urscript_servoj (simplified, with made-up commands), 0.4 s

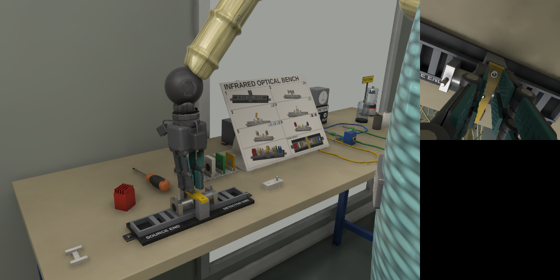R joints 135 38 11 121 112 38 66, 586 -336 80, -7 2 -100, -36 -93 1, 16. Torso joints 777. Camera 213 299 433, 43 -85 -32, -89 -45 0
servoj([2.3609, 0.6693, 0.1930, 2.1146, 1.9513, 0.6627, 1.1527])
rq_move(218)
set_torso([0.777])

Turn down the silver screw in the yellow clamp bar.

servoj([2.3345, 0.7493, 0.2626, 2.1166, 1.8089, 0.7812, 0.3927])
